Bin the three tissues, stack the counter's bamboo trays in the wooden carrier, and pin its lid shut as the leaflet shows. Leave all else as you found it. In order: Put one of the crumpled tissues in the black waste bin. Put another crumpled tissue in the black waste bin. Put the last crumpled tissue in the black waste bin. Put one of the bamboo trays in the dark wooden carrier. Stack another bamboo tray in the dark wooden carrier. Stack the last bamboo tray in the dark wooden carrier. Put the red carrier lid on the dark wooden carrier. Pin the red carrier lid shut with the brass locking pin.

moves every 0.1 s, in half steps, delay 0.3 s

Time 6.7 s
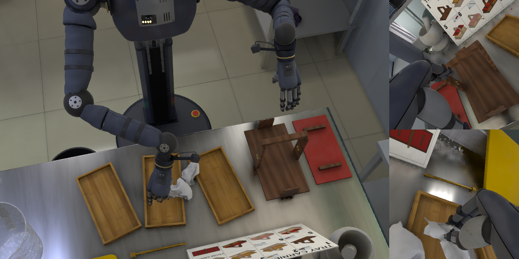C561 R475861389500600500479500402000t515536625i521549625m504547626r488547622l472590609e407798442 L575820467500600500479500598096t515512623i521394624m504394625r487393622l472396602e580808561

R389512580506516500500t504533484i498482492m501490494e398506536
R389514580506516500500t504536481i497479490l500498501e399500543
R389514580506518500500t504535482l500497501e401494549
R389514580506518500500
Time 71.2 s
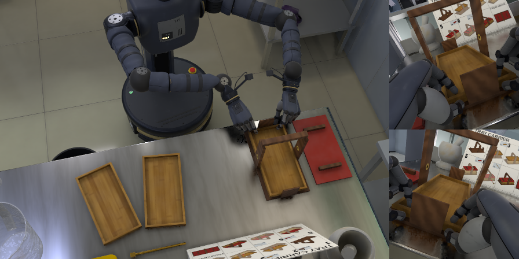C561 R560877463550582472519459411004t516536623i515566625m507544566r490542559l478541553e451840495 L584877469467583455481541589006t516466623i515435625m507456566r490458559l479461553e601862591

R500502500t497487503m500500502r500500502 L500504500t497511502r500500502
R500482500t500500501r500500502 L499488501t497511502l500500502
R500464503503500500500t500502500m499500502l500500501 L500468503503500500500m500500502r500500502
R498438507506500500500t501506499m499500502r500499501l500500501e495462507 L498438507506500503500t500496500m500499502r500501501l500500501
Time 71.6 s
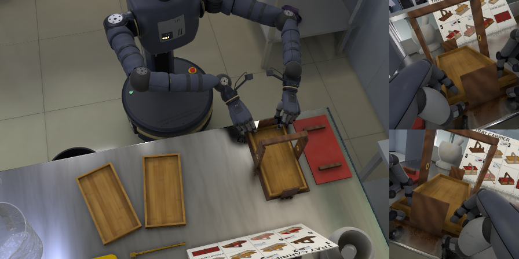C561 R560877464550582472519459411014t515525624i515564625m507543571r490541564l479539558e451841495 L584876469467583454481542589007t516468623i515435625m507457571r490459564l479461558e601862590

R491424511511498503500t501505499r500499501e491452508 L491422514511500503500t501493499r500501501
R470422511518498505500e473452503 L468422513520498504500
R443434506522500507500t500502500 L442436507524500505500
R410464487517502504500 L409466486517502504500t501498500e481460458
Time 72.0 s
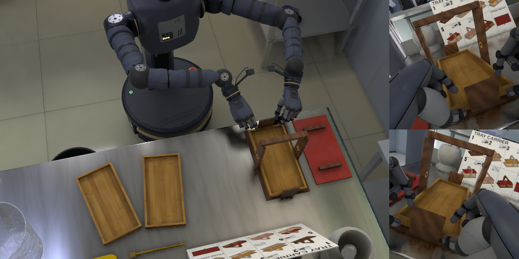C561 R560868465549583475519462410012t515527625i515564625m506543573r490541566l479539559e450836496 L583868470466584457480538590015t514476625i515436625m507457574r490459565l478461559e601859590

R387494471507504502500 L388494466506504500500e475476449
R376510462 L377508457500504500500e470486443
R376512462500504500500 L377512457500504500500e466494442
R377508463500506500500 L379508459500504500500e459488437
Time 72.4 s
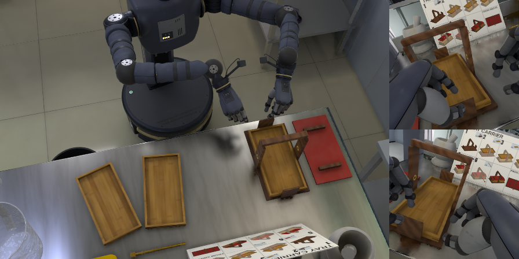C561 R545857465546587486520474406009t515529624i515564625m506543574r490540566l479539559e440828495 L568857470464588469480526595010t515471624i515436625m507457574r490460566l479461559e598849583

R378508465 L380508460500504500500
R377510463501504501500e388518513 L380508460500506500500
R379510462501506501500e394516521 L379508459
R379508462e395520528 L379508459499504501500
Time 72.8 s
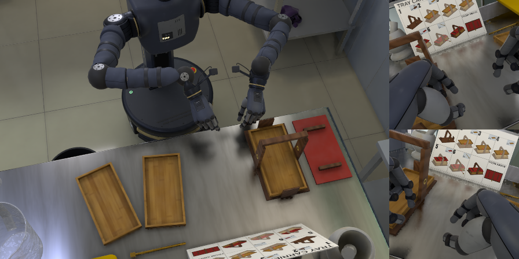C561 R519859456546587484516474405009t515529625i515564625m506543574r490540566l479539559e414831492 L542859460463588470483525595009t515470624i515436625m507457574r490460566l479461559e590846570

R377508463500504500500e399524535 L379508459497504500500
R377510463500506500500e405526541 L379508459499504499500
R380510463e413528544 L380508460500504500500
R387508465501504501500e424524545 L388508464499504501500
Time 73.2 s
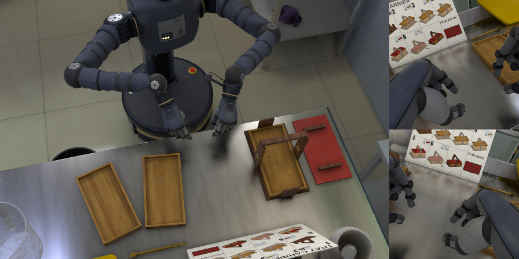C561 R492861448545587483514474404009t515529625i515564625m506543574r490540566l479539559e391835496 L516861451461588471486525596009t515470624i515436625m507457574r490460566l479461559e577844556

R398508471501504501500e436524542 L400508467499504501500
R423504478500504500500e455518533 L423506475
R448504485e472510523 L450504484500502500500e453490484
R476502492 L476502492
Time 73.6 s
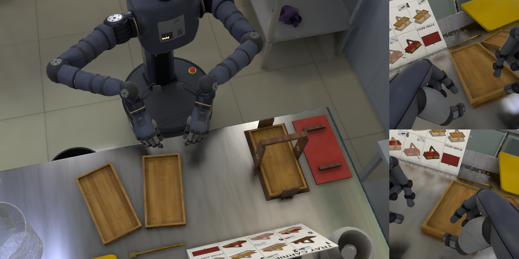C561 R467863440545588481510474404009t515529625i515564625m506543574r490540566l479539559e372841505 L490863443460588473490525596009t515470624i515436625m507457574r490460566l479461559e559843543

hold
hold
hold
hold
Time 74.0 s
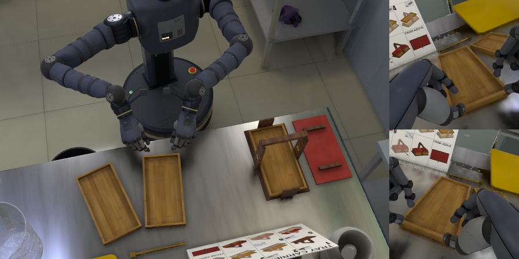C561 R457864437545587481509474404009t515529625i515564625m506543574r490540566l479539559e364843510 L481864440460588473491525596009t515470624i515436625m507457574r490460566l479461559e548842539

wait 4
R499508499 L500508497
R499518496 L500518494
R500530492 L500530492
R501536489 L501538489
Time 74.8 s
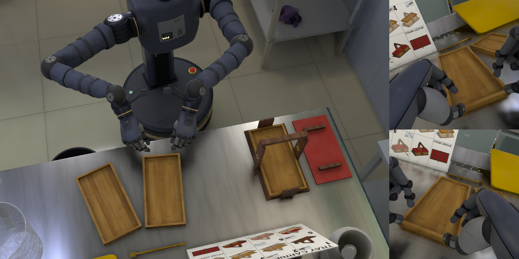C561 R457864437544587481509474404009t515529625i515564625m506543574r490540566l479539559e364843510 L481864440460588473491525596009t515470624i515436625m507457574r490460566l479461559e548842539

R501538489 L502538490
R500534492 L500536492
R500530494 L499530496
R500526497 L500526497
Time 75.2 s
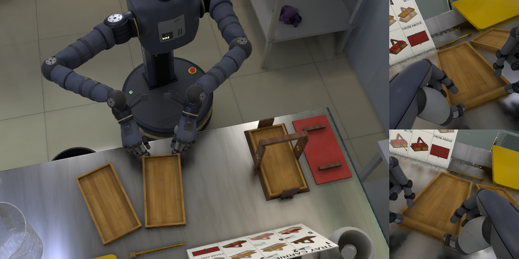C561 R457871435544588481509474404009t515529625i515564625m506543574r490540566l479539559e365845510 L481871437460588473491525596009t515470624i515436625m507457574r490460566l479461559e547846538

R500522497 L500522497
R501516499 L500516497
R500510500 L501508499
hold
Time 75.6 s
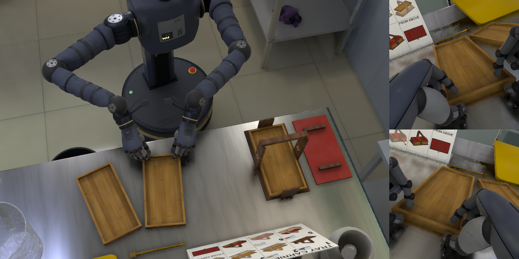C561 R457877434544588481509474404009t515529625i515564625m506543574r490540566l479539559e365847509 L481877436460588473491525596009t515470624i515436625m507457574r490460566l479461559e547850538

L501504499t499501500
Rt499498500 Lt498502500
Rt499502500i500497500 Lt498498500i500504500
Rt499503500i500496500 Lt499497500
Ri500496500 Li501505500
Rt499503500i500496500 Lt499497500i501505500
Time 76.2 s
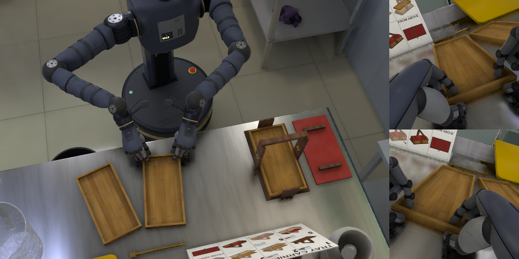C561 R457879434545587481509474404008t516531624i515564625m506543574r490540566l479539559e365848509 L481879436460588473491525596008t516469624i515436625m507457574r490460566l479461559e546851538

Rt499503500i500496500 Lt499497500i501505500
Rt499503500i500495500 Li500505500
R501500499t499503500i500495500 Lt499497501i499500500
Rt500504499i501494498 Lt500496499i501506498
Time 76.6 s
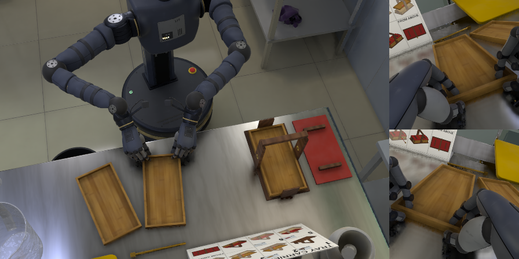C561 R457879434544587481509474404002t516534624i516560625m506543574r490540566l479539559e365848509 L481879436460588473491525596002t516466624i516441625m507457574r490460566l479461559e546851538

Rt501516494i503483493m500500498r500500498l500501498 Lt501484494i503518492m500500497r500500498l500499498
Rt502522490i504478489m501500497r500500497l501500497 Lt503473487i506530485r500500497l501500497
Rt501515494i502486494l501501497 L500500500497500500500t503470485i506532483m500500497l501500497e503494500
R500496500497500500500t501513495i502487495m500500497r500500497l501501497 L500496500494500500500t503473487i506529485m500500497r500500497l501499498
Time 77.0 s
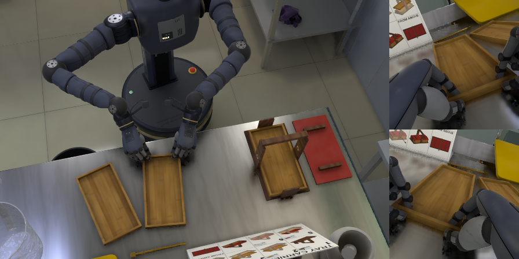C561 R457879434544588481509474404000t515537624i516557626m506543574r490540566l479539559e365848509 L481879436460588473491525596000t516463624i516443626m507457574r490460566l479461559e546851538

R501490501492500500500t501516494i502484493m500500497r500500497 L499492501494500500500t501481492i504521491m500500497r500500497l501499498
R500488503490500498500t501512496i502487495m500500497l500500498 L498488504492500500500t500486495i503517493m500500497l500500498
R500484503490500498500m500500497r500500497l500500498 L498486504489500499500t500488496i503515494m500500497r500500497l500500498
R500484503489500499500m500500497l500500498 L500486503489500499500i503516494m500500497l500500498
